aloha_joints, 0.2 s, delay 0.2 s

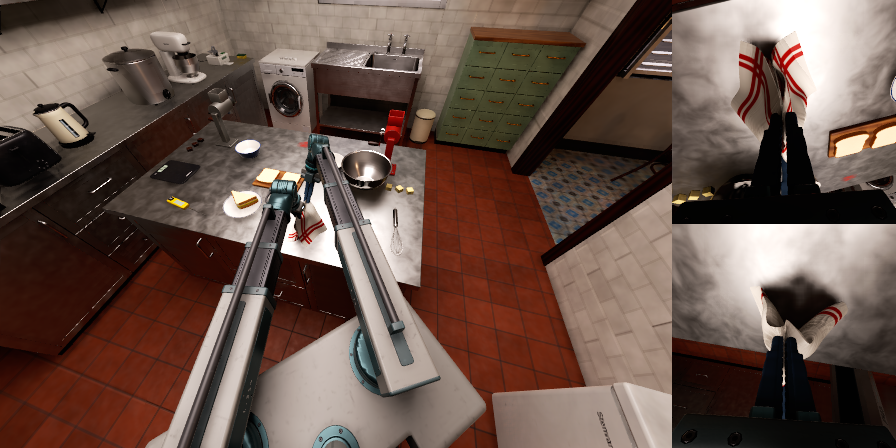R joints 15 136 139 18 -102 -147, 676 -264 149, -12 35 -93, -73 -67 -15, 2. L joints -34 87 88 -2 -67 -17, 612 -194 151, 34 -19 -92, 75 64 15, 4. Torso joints 782. Camera 28 -39 827, 54 -31 -78, -49 -87 0
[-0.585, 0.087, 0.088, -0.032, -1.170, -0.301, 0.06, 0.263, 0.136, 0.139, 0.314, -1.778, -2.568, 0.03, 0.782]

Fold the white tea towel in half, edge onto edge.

[-0.694, 0.081, 0.082, -0.369, -1.134, -0.174, 0.05, 0.346, 0.120, 0.123, 0.540, -1.675, -2.703, 0.05, 0.782]
